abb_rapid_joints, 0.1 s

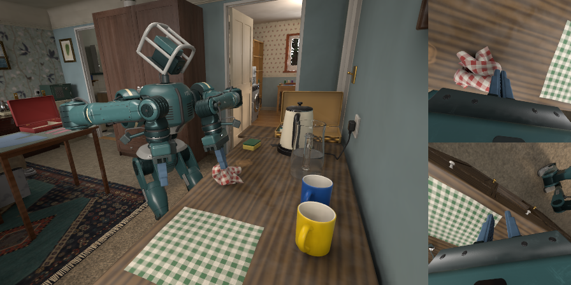R joints 101 50 -93 81 -84 95 -38, 530 -313 108, 1 0 -100, -94 35 -1, 25. L joints 96 -10 -92 56 80 -91 90, 544 -86 84, 25 11 -96, 42 -91 0, 1. Torso joints 320. Base. Camera 1073 -568 413, -73 61 -32, 65 76 -4
T_ROB_R: MoveAbsJ [100.5,49.6,-93.3,81.2,-84.5,95.2,-38.1], vmax, fine, tool0;
T_ROB_R: g_MoveTo 24.7;
T_ROB_L: MoveAbsJ [96.0,-9.9,-91.8,55.9,80.5,-91.0,90.1], vmax, fine, tool0;
T_ROB_L: g_MoveTo 1.2;
Set_torso [320.4];
Set_base [0.0,0.0,0.0];

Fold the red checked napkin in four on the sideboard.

T_ROB_R: MoveAbsJ [100.5,49.6,-93.3,81.1,-84.5,95.2,-38.2], vmax, fine, tool0;
T_ROB_L: MoveAbsJ [95.5,-10.7,-91.9,54.7,80.2,-90.6,89.7], vmax, fine, tool0;
T_ROB_L: g_MoveTo 0.3;
Set_base [0.1,0.1,0.0];
